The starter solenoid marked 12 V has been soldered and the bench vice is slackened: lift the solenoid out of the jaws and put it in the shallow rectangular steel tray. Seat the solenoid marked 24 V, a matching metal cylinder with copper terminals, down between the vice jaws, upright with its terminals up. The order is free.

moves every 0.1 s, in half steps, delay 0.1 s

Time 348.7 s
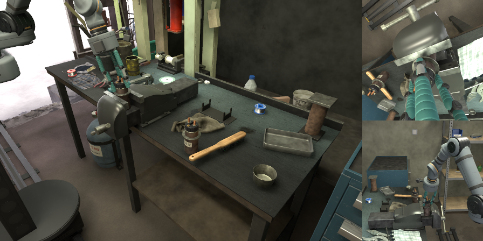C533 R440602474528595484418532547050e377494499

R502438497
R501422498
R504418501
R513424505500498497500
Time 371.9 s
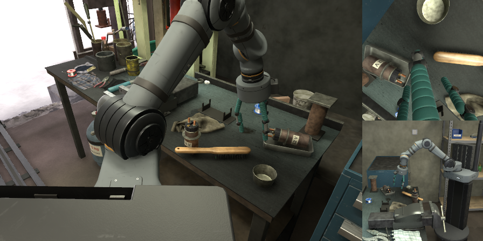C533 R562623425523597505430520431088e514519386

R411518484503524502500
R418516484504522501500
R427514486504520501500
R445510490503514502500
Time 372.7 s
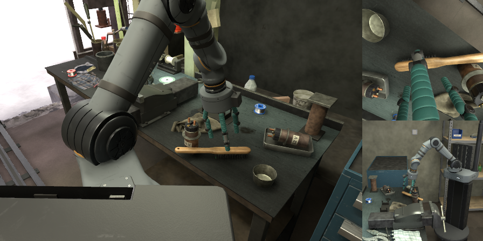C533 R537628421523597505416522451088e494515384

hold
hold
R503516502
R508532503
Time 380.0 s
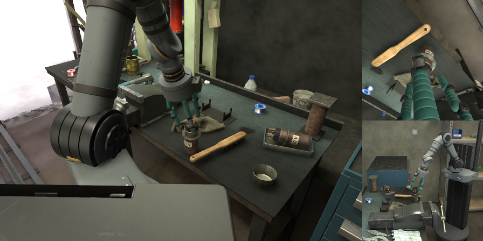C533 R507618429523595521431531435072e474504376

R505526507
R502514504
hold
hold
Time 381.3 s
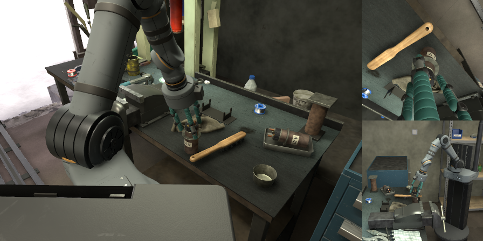C533 R509624430523595522431532435063e476508380

R500496500500500500460
R500482500500500500490
R499460502500500500490
R496436502503498500490
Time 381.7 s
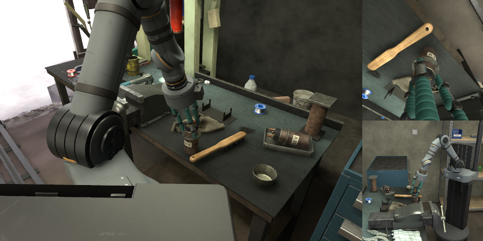C533 R509623430523595521431531435050e476507380

R489418504503496500500
R480408512501492498500
R470400522502490497500
R462400526504488495500
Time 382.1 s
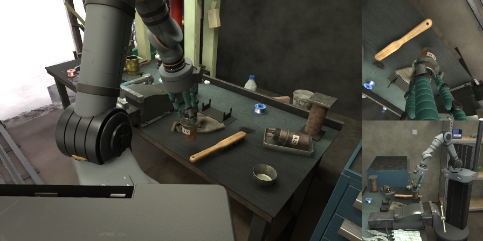C533 R506607431522595522433531433050e473500372

R455400528504486495500
R446408534502484497500
R434420542505480497500
R421440550507474495500
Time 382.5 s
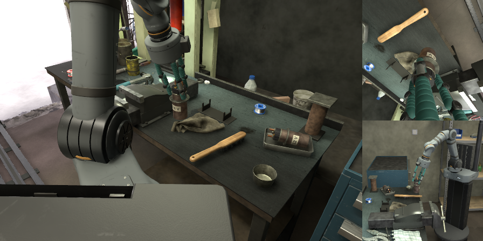C533 R496587437522595524441533426050e467497366

R412456553506466492500
R407472554505464494500
R406486556505466494500
R404492557505468494500
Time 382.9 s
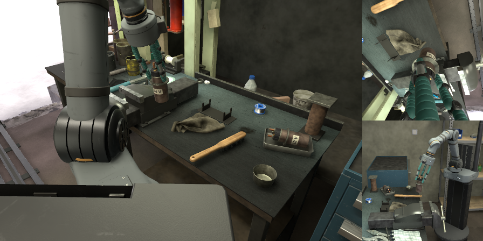C533 R478578448520593531460537416050e461498367

R400494556504470495500
R401494555504472495500
R404498554505472497500
R412500551505472497500
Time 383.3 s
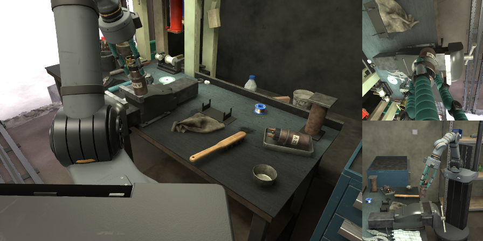C533 R457578461516592536482539410050e453503376

R425502543505474497500
R447504532505482497500
R466502521504490498500
R483498509
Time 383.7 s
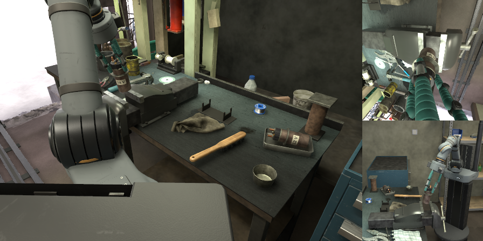C533 R440581471512590541499541409050e446508383

hold
hold
hold
hold
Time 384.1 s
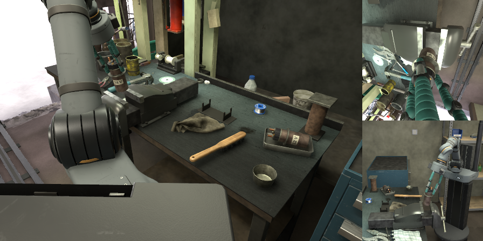C533 R438581472511590542501542409050e445509384

hold
hold
R502492497
hold
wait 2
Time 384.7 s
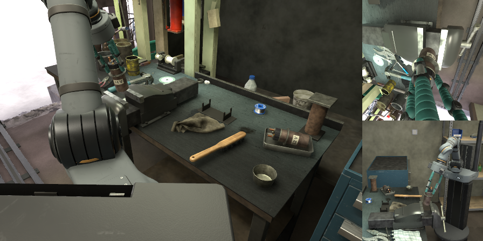C533 R438581472511590542501542409050e445509384

R502500501498500499500
R500506503497500498500
R500510503497500498500
R497508500
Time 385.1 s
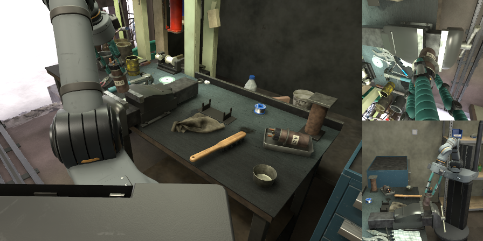C533 R439583473512591540501540408050e445511386

R495508496
R495510493
R496512492
R498512493
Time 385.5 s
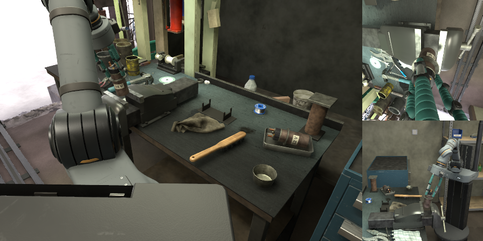C533 R438586472512591540501540408050e444512387

R504516498496500505500
R511518506491500508500
R513524510489500511500
R511530511489500511500
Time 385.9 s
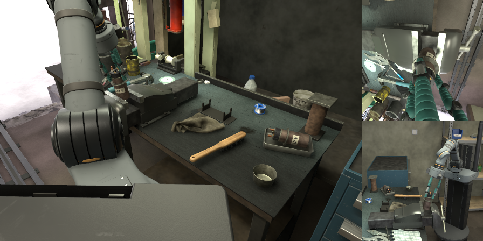C533 R439591473508593535500535406050e446513389

R508532509493500509500
R506534505495500506500
R504528501
R502520497
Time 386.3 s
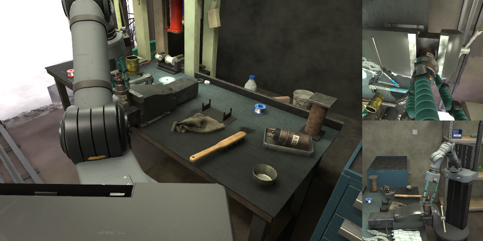C533 R440600475502596529498529404050e450518396

R501512498
R501508498
R501506498
hold
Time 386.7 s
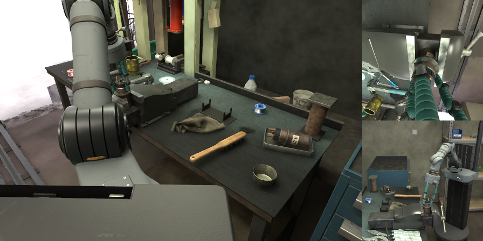C533 R440602475502596530498530405050e450519397

R501506498
hold
R501510498498502499540
R501510498498502499540
R501508498500502500540
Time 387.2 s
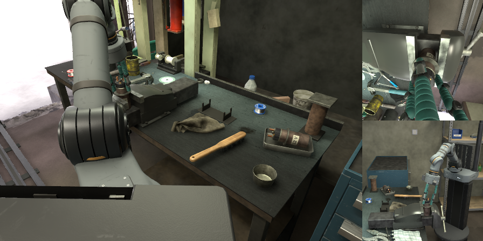C533 R441603475502596529497529404054e450520397

R500502500500500500540
R498500499500498500540
R500500500500498500537
R500498500
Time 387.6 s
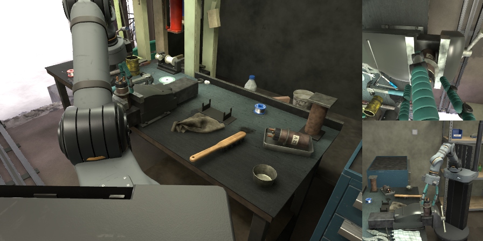C533 R441604475502596529498529404087e450520397

R501484498
R500466497
R500448497
R499434494
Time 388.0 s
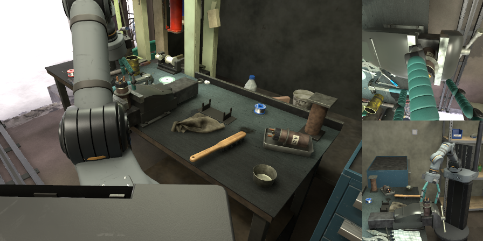C533 R441599475502596529498529404110e450519396

R499426492
R500420490
R501422488
R499430489
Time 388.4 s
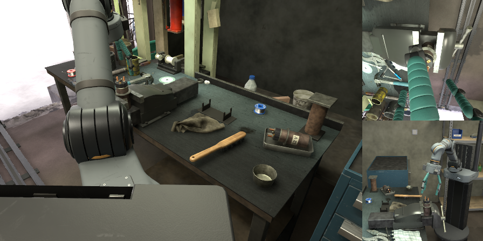C533 R441582473502596530498530404110e452515394

R499448492498502499500
R498466493
R500486497
R501496498
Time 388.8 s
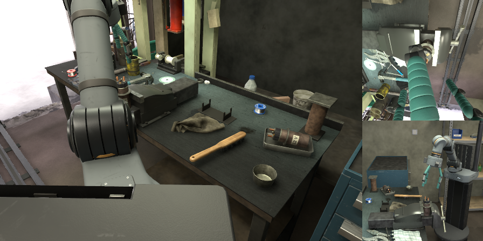C533 R440572471502596529497529404110e452515394

hold
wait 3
R499502502
hold
hold
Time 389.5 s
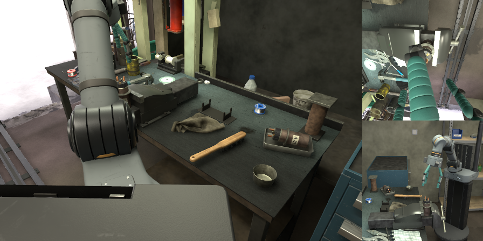C533 R440572471502596529497529404110e452515394

hold
hold
hold
hold
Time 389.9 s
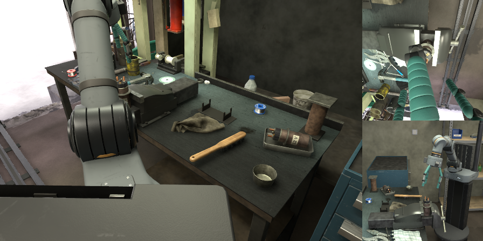C533 R440572471502596529497529404110e452515394

hold
hold
hold
hold
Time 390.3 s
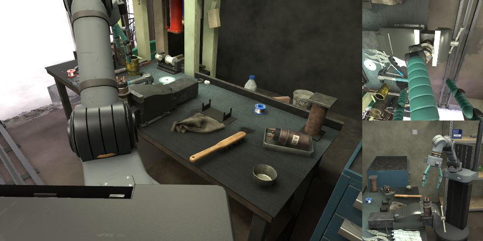C533 R440572471502596529497529404110e452515394

done
